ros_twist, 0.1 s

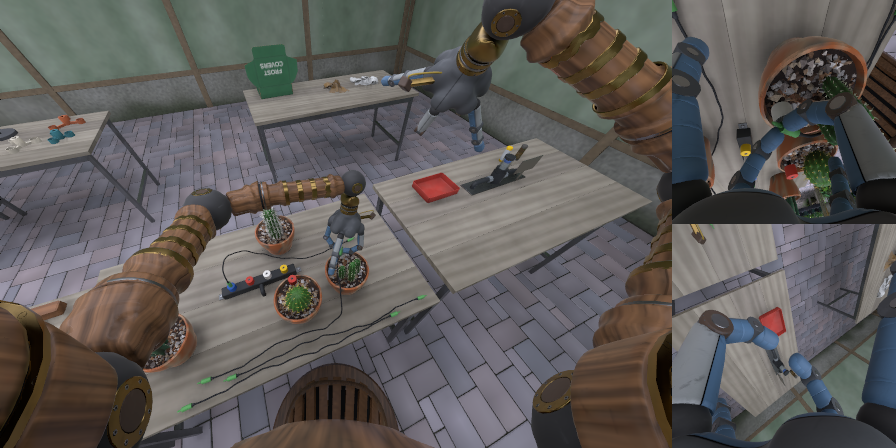R 702 -223 619, 57 2 -82, 67 -58 46, 25, tips 0 -22 163, 144 0 159, 0 22 163, -144 0 159. L 580 -7 156, -30 10 -95, -32 -95 0, 7, tips 0 12 162, 116 0 177, -1 -15 161, -115 0 177. Base. Camera 115 0 893, 63 2 -77, 3 -100 0

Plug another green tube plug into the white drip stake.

right_twist: {linear: {x: 0.000, y: 0.000, z: 0.000}, angular: {x: 0.00, y: 0.00, z: 0.00}}
right_gripper: {position: 0.026}
right_thumb: {thumb_x: 0.000, thumb_y: 0.000, thumb_z: 0.000}
right_index: {index_x: 0.000, index_y: 0.000, index_z: 0.000}
right_middle: {middle_x: 0.000, middle_y: 0.000, middle_z: 0.000}
right_ring: {ring_x: 0.000, ring_y: 0.000, ring_z: 0.000}
left_twist: {linear: {x: 0.004, y: 0.001, z: -0.001}, angular: {x: -0.24, y: -0.59, z: -0.31}}
left_gripper: {position: 0.000}
left_thumb: {thumb_x: 0.000, thumb_y: 0.000, thumb_z: 0.000}
left_index: {index_x: 0.000, index_y: 0.000, index_z: 0.000}
left_middle: {middle_x: 0.000, middle_y: 0.000, middle_z: 0.000}
left_ring: {ring_x: 0.000, ring_y: 0.000, ring_z: 0.000}
cmd_vel: {linear: {x: 0.000, y: 0.000}, angular: {z: 0.00}}
